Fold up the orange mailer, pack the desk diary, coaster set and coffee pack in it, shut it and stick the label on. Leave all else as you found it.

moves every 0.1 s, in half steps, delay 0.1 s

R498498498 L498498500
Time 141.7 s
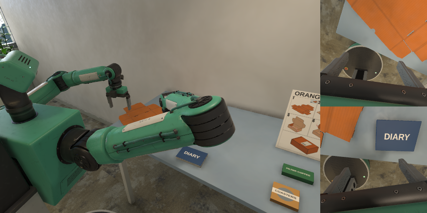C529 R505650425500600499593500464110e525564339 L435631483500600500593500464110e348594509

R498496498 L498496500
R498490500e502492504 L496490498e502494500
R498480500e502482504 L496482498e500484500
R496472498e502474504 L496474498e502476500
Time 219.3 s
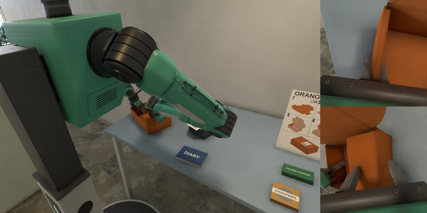C529 R486658492505580560551549430064e548602391 L459675543534592520550500414009e355611497

R500532502468508479500e464504565
R504534500470508479491e463502557
R508532497474508480500e466502549
R509530491476508480479e468502541 L500516498502500494525
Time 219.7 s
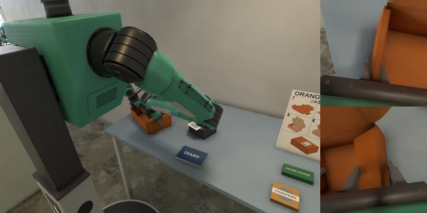C529 R486665493522589539552523418055e540603406 L459675543534592520550500414009e355610497

R511526489475508482500 L500510500
R513522491479506484490 L498506502504502494500
R513520489485504489482 L498506504
R511518487493502493480 L498508502
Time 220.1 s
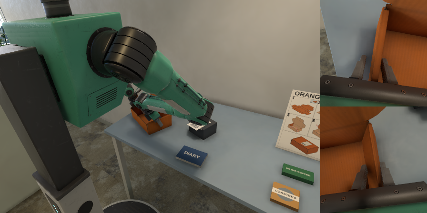C529 R488670492534591525550505414029e534603414 L459674543535592520550500413034e355610497

R509516491
R504512496500500500493
R504512498500500500494
R504512500500502500495
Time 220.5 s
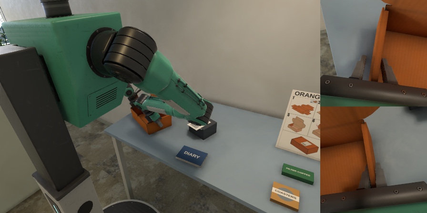C529 R489671490537591521550500413009e533603414 L460674543535591521550501413034e354610497

hold
hold
hold
hold
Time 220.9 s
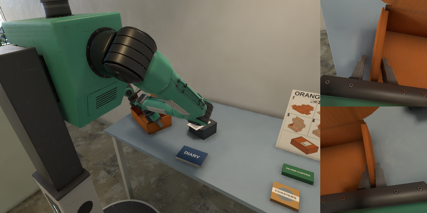C529 R489671490537591521550500413008e533603414 L460674543535591521550501413034e354610497

hold
R502510500
R502514500500500500506 L490492495
R502522500 L479460490
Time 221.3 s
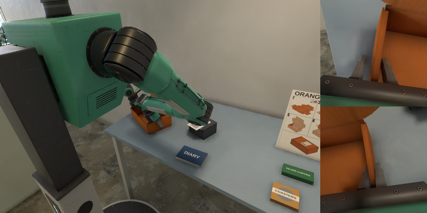C529 R489671490537591521550500413008e533603414 L460674543535591521550501413034e354610497

R502530500 L471432486e453474510
R502532498 L469424483e453470514
R502538498500500502506 L471424482
R502546496 L473424482
